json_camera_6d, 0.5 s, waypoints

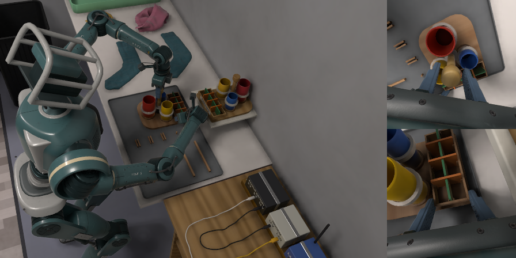R -44 -54 1750, -31 2 95, 93 -21 31, 63. L -147 -164 1676, -12 62 78, 27 -73 62, 42. Base. Camera 1369, 11 -62 -78
{"right": {"position": [-0.044, -0.054, 1.750], "rotation": [-0.207, -0.977, -0.048, 0.928, -0.211, 0.305], "gripper": 0.063}, "left": {"position": [-0.147, -0.164, 1.676], "rotation": [-0.956, -0.283, 0.080, 0.269, -0.733, 0.625], "gripper": 0.042}, "base": [0.000, 0.000, 0.000]}

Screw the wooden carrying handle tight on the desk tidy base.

{"right": {"position": [-0.044, -0.054, 1.750], "rotation": [-0.205, -0.978, -0.046, 0.930, -0.209, 0.303], "gripper": 0.057}, "left": {"position": [-0.147, -0.164, 1.676], "rotation": [-0.847, 0.350, -0.399, -0.519, -0.706, 0.483], "gripper": 0.042}, "base": [0.000, 0.000, 0.000]}
